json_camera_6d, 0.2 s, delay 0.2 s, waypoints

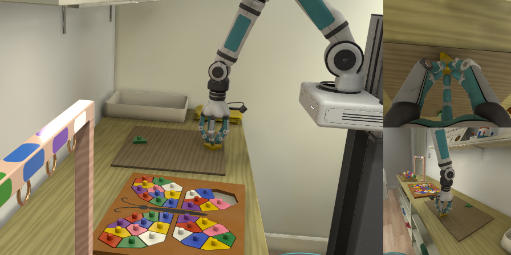R 81 41 1669, -7 96 28, -79 12 -61, 20, tips 0 -18 146, 17 -6 147, 10 14 147, -11 15 147, -17 -6 147. Base. Camera 1313, 7 -96 -28
{"arm": {"position": [0.081, 0.041, 1.669], "rotation": [0.615, 0.266, -0.743, -0.786, 0.122, -0.607], "gripper": 0.020, "thumb": [0.000, -0.018, 0.146], "index": [0.017, -0.006, 0.147], "middle": [0.010, 0.014, 0.147], "ring": [-0.011, 0.015, 0.147], "little": [-0.017, -0.006, 0.147]}, "base": [0.000, 0.000, 0.000]}

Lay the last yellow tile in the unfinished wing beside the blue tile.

{"arm": {"position": [0.079, 0.051, 1.673], "rotation": [0.614, 0.265, -0.743, -0.786, 0.127, -0.605], "gripper": 0.000, "thumb": [0.000, -0.012, 0.146], "index": [0.011, -0.004, 0.147], "middle": [0.005, 0.008, 0.147], "ring": [-0.006, 0.008, 0.147], "little": [-0.009, -0.003, 0.147]}, "base": [0.000, 0.000, 0.000]}
